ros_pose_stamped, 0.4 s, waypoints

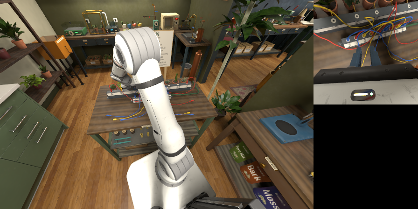R 622 -19 190, 26 -45 -86, -48 -83 29, 20. Base. Head -26 49. Camera -6 115 719, 59 -29 -75, -45 -90 0
pose: {position: {x: 0.6216, y: -0.0191, z: 0.1900}, orientation: {x: 0.939, y: -0.215, z: 0.184, w: 0.195}}
gripper: {position: 0.0201}
base: {forward: 0.0000, left: 0.0000, turn_left: 0.000}
head: {pan: -0.461, tilt: 0.855}

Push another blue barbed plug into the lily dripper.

pose: {position: {x: 0.5466, y: -0.0973, z: 0.2238}, orientation: {x: 0.971, y: -0.031, z: 0.059, w: 0.228}}
base: {forward: 0.0002, left: 0.0000, turn_left: 0.000}
